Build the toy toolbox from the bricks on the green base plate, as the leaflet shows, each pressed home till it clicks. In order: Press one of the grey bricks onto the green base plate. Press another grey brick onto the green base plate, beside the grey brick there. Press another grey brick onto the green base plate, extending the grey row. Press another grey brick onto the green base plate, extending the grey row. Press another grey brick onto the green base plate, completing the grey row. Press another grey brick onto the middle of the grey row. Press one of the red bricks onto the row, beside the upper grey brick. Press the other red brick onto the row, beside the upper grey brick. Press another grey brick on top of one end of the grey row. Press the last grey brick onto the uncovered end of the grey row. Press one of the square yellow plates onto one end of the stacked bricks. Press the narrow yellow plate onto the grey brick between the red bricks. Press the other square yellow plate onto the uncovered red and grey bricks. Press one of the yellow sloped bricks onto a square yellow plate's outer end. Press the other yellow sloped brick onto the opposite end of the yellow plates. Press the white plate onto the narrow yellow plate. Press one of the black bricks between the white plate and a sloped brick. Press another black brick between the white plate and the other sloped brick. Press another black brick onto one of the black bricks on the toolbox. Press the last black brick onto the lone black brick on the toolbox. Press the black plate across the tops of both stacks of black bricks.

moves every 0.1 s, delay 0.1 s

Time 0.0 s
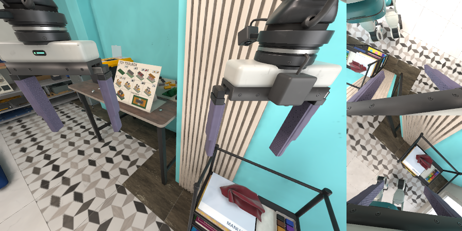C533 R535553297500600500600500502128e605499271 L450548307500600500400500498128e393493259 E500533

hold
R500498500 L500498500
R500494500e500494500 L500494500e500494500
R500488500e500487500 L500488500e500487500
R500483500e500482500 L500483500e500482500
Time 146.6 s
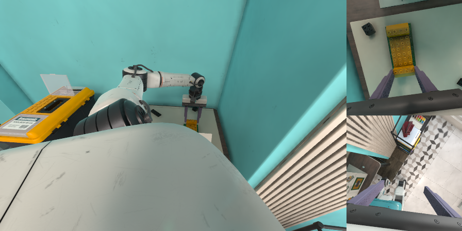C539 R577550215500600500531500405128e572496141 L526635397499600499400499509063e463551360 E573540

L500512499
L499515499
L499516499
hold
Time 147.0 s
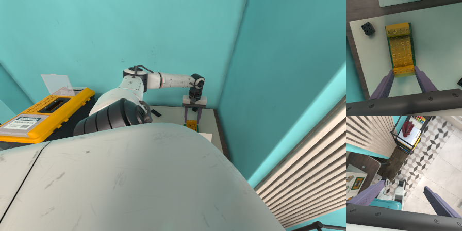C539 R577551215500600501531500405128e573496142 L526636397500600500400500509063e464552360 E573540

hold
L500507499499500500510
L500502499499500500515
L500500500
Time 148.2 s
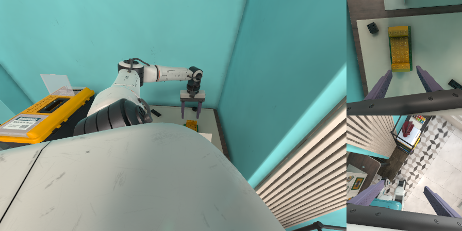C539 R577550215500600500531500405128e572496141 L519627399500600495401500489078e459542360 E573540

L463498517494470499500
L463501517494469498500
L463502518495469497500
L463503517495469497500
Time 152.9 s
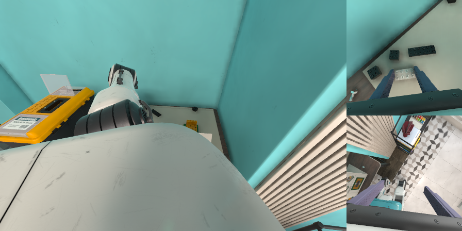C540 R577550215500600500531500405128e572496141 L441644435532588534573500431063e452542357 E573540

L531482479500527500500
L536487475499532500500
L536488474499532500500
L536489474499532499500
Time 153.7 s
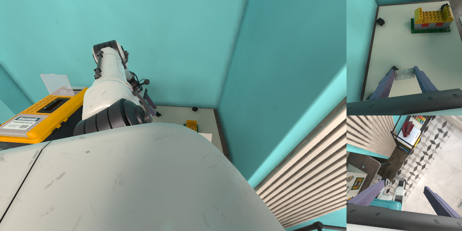C540 R577550215500600500531500405128e572496141 L471632415546589497493501400063e450529356 E573540

L536492474499532500500
L536493474499531500500
L537494473500531499500
L537494473500531499500
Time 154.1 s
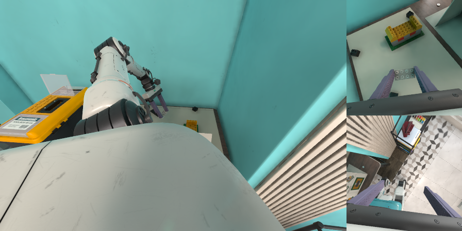C539 R577550215500600500531500405128e572496141 L487628404539589475446500416063e452530357 E573540

L537495474499531500500
L536495475499532500500
L536497474500532500500
L536498474500531500500
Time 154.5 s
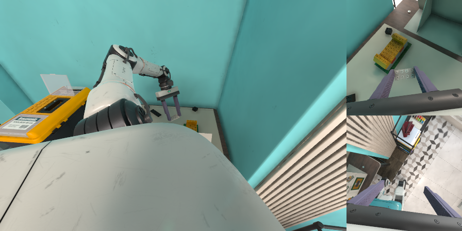C540 R577550215500600500531500405128e572496141 L504626392523588458413500451063e457539359 E573540

L536499475500531500500
L537503475500531500500
L534507477501529500500
L521514486501518500500
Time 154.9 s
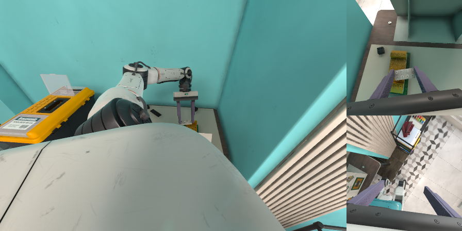C540 R577550215500600500531500405128e572496141 L521626381501588453400500498063e470554360 E573540

L507519495500507500500
L500514500
hold
L500500500
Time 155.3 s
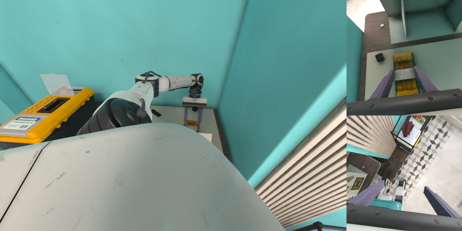C540 R577550215500600500531500405128e572496141 L524632378495588453400500509063e474557360 E573540

hold
hold
L500503501
L500505501
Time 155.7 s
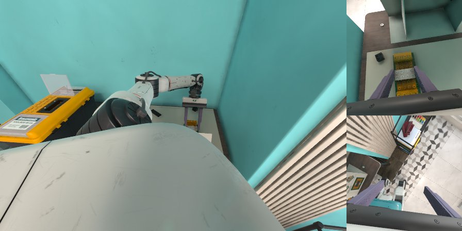C539 R577550215500600500531500405128e572496141 L524632379496588453400500509063e474557360 E573540

L500505500
L500506500
L500507499
L500508499
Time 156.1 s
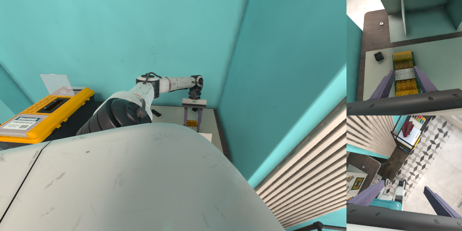C539 R577550215500600500531500405128e572496141 L524634379495588453400500509063e474558360 E573540

L500513498
L499517497
L499516497
hold
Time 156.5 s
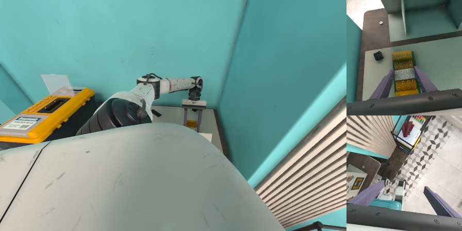C539 R577551215500600500531500405128e573496142 L525636379496588453400500509063e475559360 E573540

hold
L500507499500500500510
L500502500500500500515
L500500500
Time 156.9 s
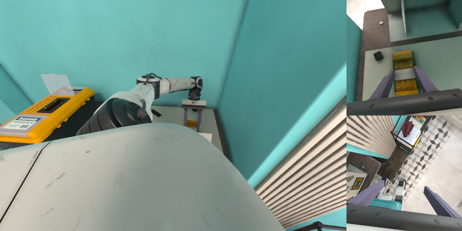C539 R577550215500600500531500405128e572496141 L524635379496588453400500509063e475559360 E573540

hold
hold
hold
hold
hold
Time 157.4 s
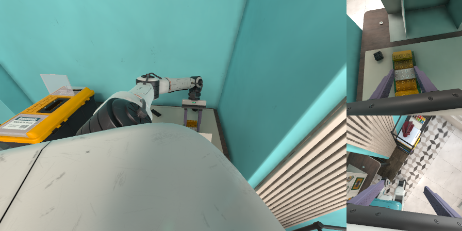C539 R577550215500600500531500405128e572496141 L524635379496588453400500509073e474558359 E573540

hold
L500498500
L500489500
L502478498
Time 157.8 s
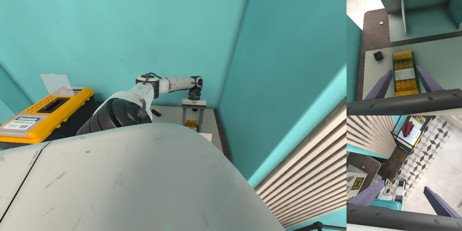C540 R577550215500600500531500405128e572496141 L524633378496588453400500509078e473558360 E573540

L510473490503496500500
L520474480506492500468
L527483471508491500500
L531496467508490500500
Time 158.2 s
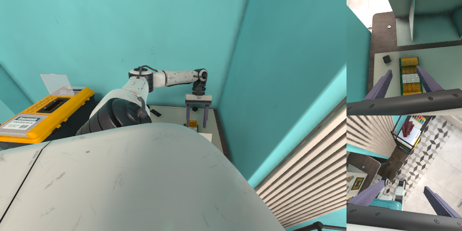C539 R577550215500600500531500405128e572496141 L532623371500592461400500499078e468551361 E573540

L531509468507490500500
L530519470507490500500
L525529474508490500500
L519535480508490500500
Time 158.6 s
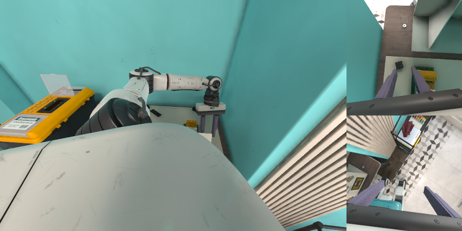C540 R577550215500600500531500405128e572496141 L544629359504596472401500486046e469553360 E573540

L512530488506492501500
L506521495503495500500
L502511498502497500500
L500503500501499500500
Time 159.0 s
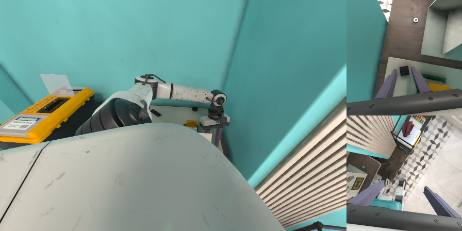C539 R577550215500600500531500405128e572496141 L549641354505598480403500476046e472559359 E573540

hold
hold
L500506500
L500513501
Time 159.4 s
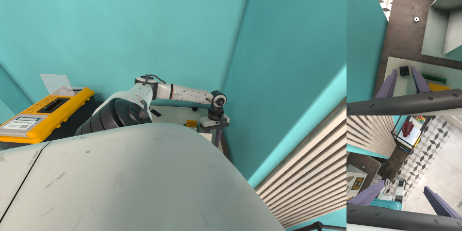C539 R577550215500600500531500405128e572496141 L549641354505598480403500475046e472559359 E573540

L500514501
L500512500500500500460
L500508499500500500460
L500504500500500500460
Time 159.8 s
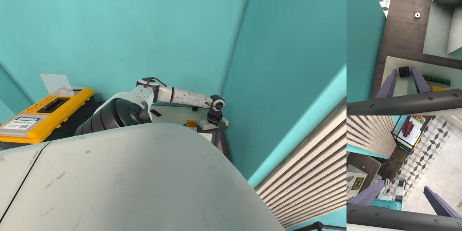C539 R577550215500600500531500405128e572496141 L549647354505598480403500475046e473561359 E573540

L500501501500500500460
L500500500500500500490
L500500500500500500490
L500501500500500500490
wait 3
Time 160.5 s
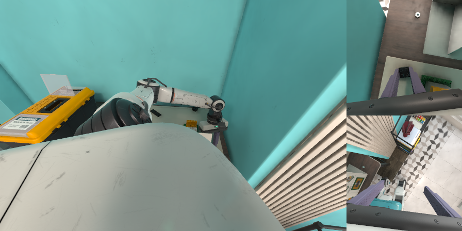C539 R577550215500600500531500405128e572496141 L549647355505598480403500475031e474562359 E573540

L500489500
L499477501500497500500
L497477503500486500500
L495484504500475500500
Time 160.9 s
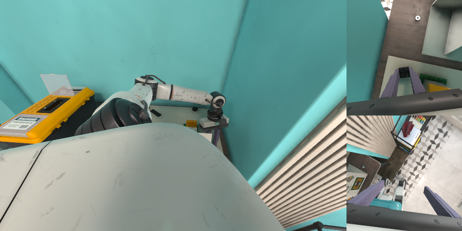C539 R577550215500600500531500405128e572496141 L549641355506598480404500471031e472559359 E573540

L493487505500470500500
L492488505499470500500
L493488506499471500500
L493489507500471500500
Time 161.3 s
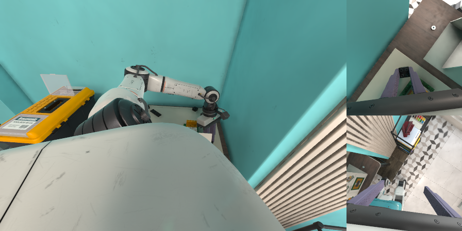C539 R577550215500600500531500405128e572496141 L545635357514598485427500432031e465551360 E573540

L492489507500470500500
L491490507500470500500
L491490507500470500500
L491490507500470500500
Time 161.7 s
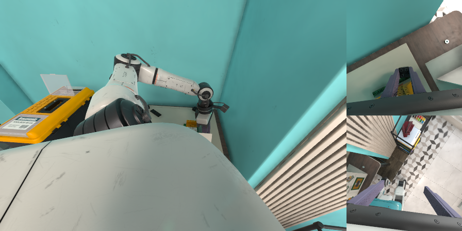C539 R577550215500600500531500405128e572496141 L541630361520598494470500405031e457538359 E573540

L490490508500470500500
L490491508500470500500
L491491508499470500500
L491491508500471500500
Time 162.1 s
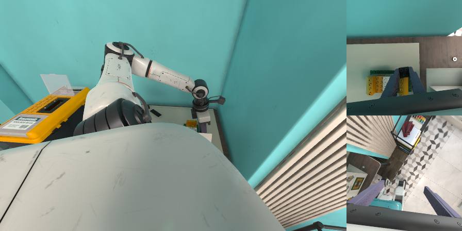C539 R577550215500600500531500405128e572496141 L537626363521598502510500401031e454532358 E573540

L490492508500471500500
L489493508500470500500
L489494509500470500500
L489494510500470500500e495497498
